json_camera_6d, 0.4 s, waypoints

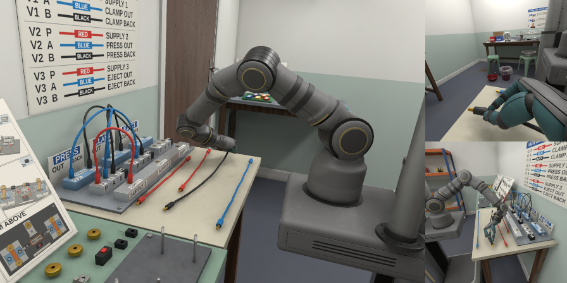R 58 31 1097, 17 41 90, 96 14 -24, 0, tips 15 29 105, 14 44 106, 6 36 58. Base. Camera 402, 7 -95 -31
{"arm": {"position": [0.058, 0.031, 1.097], "rotation": [0.223, -0.901, 0.371, 0.961, 0.139, -0.241], "gripper": 0.000, "thumb": [0.015, 0.029, 0.105], "index": [0.014, 0.044, 0.106], "middle": [0.006, 0.036, 0.058]}, "base": [0.000, 0.000, 0.000]}

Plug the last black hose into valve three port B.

{"arm": {"position": [0.063, -0.044, 1.183], "rotation": [0.525, -0.753, 0.397, 0.844, 0.399, -0.359], "gripper": 0.000, "thumb": [0.014, 0.039, 0.102], "index": [0.016, 0.035, 0.102], "middle": [0.006, 0.036, 0.056]}, "base": [0.000, 0.000, 0.000]}
